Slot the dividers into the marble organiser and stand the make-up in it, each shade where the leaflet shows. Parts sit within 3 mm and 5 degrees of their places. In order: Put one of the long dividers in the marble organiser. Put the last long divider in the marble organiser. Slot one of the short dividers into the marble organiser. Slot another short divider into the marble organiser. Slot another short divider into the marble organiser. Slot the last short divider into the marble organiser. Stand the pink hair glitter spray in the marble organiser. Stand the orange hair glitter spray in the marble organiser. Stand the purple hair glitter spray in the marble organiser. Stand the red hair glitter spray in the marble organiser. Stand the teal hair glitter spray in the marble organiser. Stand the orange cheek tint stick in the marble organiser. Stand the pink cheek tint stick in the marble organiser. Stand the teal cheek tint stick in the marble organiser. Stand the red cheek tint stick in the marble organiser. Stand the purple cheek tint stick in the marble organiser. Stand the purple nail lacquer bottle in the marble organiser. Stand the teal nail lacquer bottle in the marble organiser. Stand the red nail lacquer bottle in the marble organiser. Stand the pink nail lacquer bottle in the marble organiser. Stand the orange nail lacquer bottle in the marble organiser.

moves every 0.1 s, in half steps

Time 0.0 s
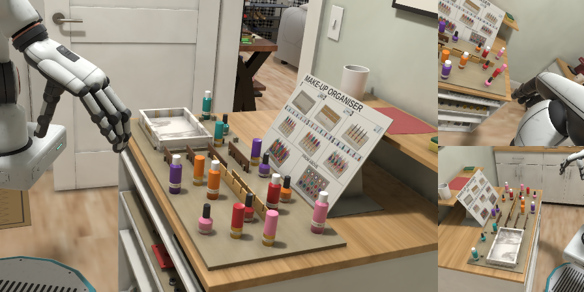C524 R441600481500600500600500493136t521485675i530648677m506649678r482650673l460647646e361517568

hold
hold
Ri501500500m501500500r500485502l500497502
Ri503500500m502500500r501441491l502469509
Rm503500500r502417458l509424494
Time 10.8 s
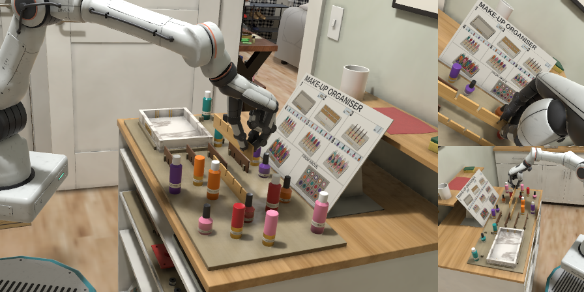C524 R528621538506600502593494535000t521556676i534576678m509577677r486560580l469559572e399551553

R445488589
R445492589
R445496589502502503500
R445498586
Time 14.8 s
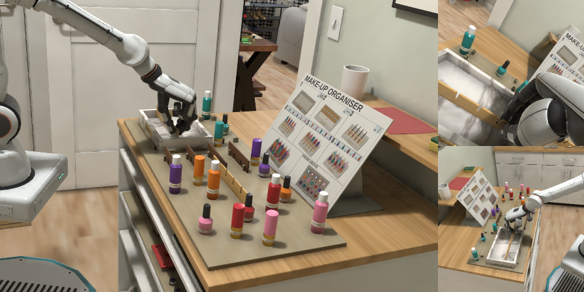C524 R479649617504600503594496534000t522556676i534576678m509577677r485561579l469559572e360542566

R499516498
R499508498
hold
hold
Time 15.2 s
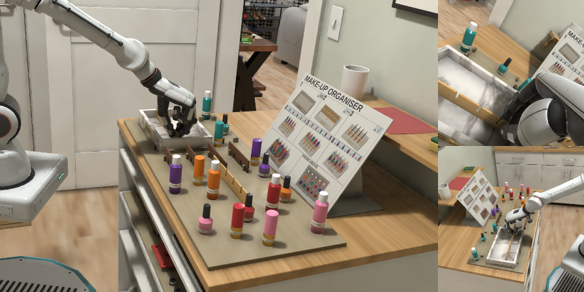C524 R479651617504600503594495534000t522556676i534576678m509577677r485561579l469559572e361542567

R499502498t502508498i499496499m499497499
Rt499500500i500499500m500499500
Rt500499500i500501500m500501500
Rt500499500i500502500m500502500
Rt500499500i500503500m500503500
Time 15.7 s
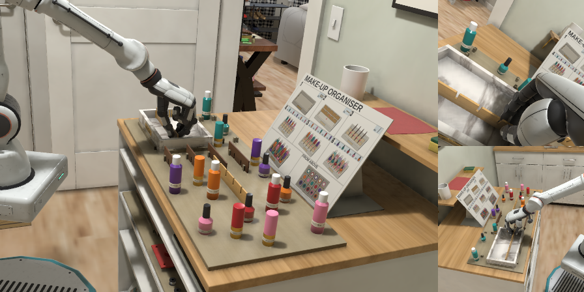C524 R479651617504600503594495534003t521554677i534577678m509579678r485561579l469559572e361542567

R499492498t500498500i500503500m500503500
R499470498t500494500i500507500m500506500r500498505l501498505
R504444495m500504500
R517428476m500503500r501496506l501497508
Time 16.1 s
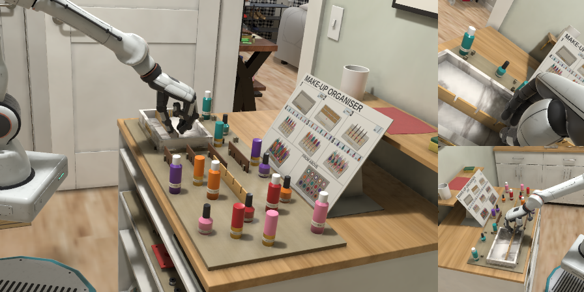C524 R479647616504600503594495534012t521550677i534583678m509584678r485559582l469558575e358542566

R530428454498500501500r500499507l500499505
R542440434l500500504
R553462421r500501505l501500502
R559480413500498500500r500500503l501499503
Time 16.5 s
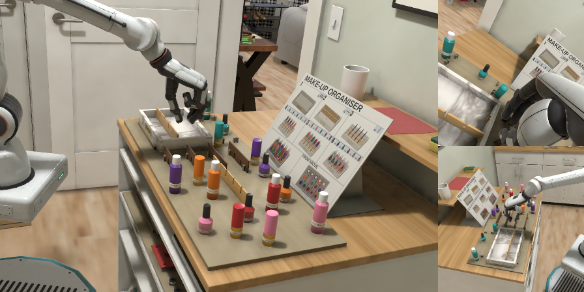C524 R488633603504600503594496534016t521548677i534585678m509585678r486558591l469556582e359542566

R560490410499498498500r500500503l501500502
R558496412l501500502
R558498412r500500501
R560502410
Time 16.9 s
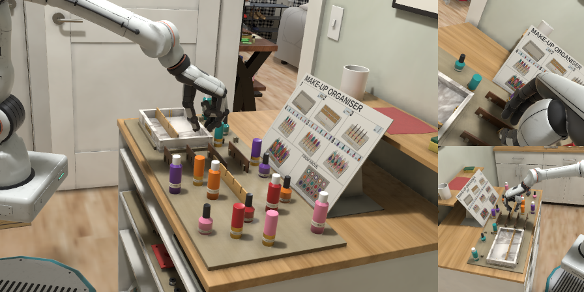C524 R500631587504600503594496535016t521548677i534585678m509585678r486558594l470556584e371542567

R560506410
R556516413498500497500
R553526418
R547544427
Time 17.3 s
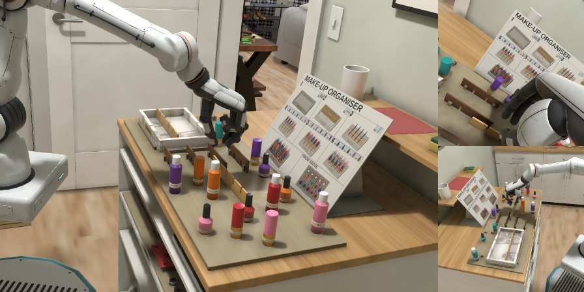C524 R515635566504600502593495535016t521548677i534585678m509585678r486557594l470556585e385545563

R539556442499500498500
R521556466
R508546484
R498526497
